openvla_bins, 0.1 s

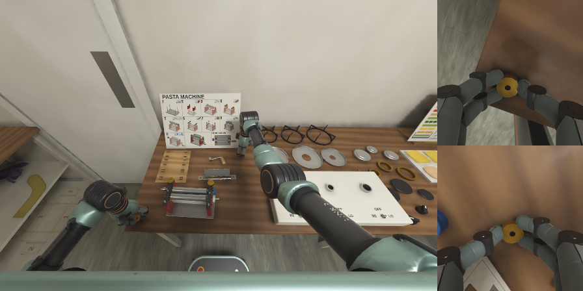R 131 39 830, 0 66 75, -36 70 -62, 13, tips 0 -15 144, 12 15 146, -12 16 146. L -330 296 608, 0 65 76, 93 -27 23, 14, tips 0 15 145, 12 -15 146, -12 -15 146. Base. Head 0 49. Camera 671, 0 -65 -76

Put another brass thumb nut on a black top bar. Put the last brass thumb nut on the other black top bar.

128 128 127 128 128 128 0 128 128 128 128 128 128 128 128 128 128 128 127 128 128 128 0 128 128 128 128 128 128 128 128 128 128 128 128 128 128
